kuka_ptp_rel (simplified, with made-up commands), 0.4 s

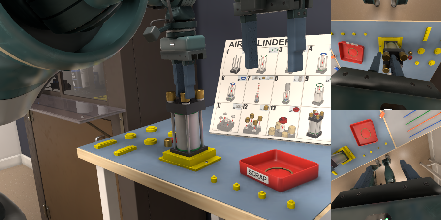R joints 126 62 -113 124 -72 89 -108, 361 -248 251, 1 0 -100, -23 -97 0, 78. L joints 102 15 -102 96 -80 80 67, 425 5 174, 1 1 -100, 21 98 1, 26. Torso joints 417. Base. Camera -113 -530 310, 65 73 -22, 73 -68 -8

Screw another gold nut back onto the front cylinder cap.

L: PTP_REL {A1 2.19, A2 -0.47, A3 -2.56, A4 0.13, A5 1.91, A6 -2.13, A7 46.97}
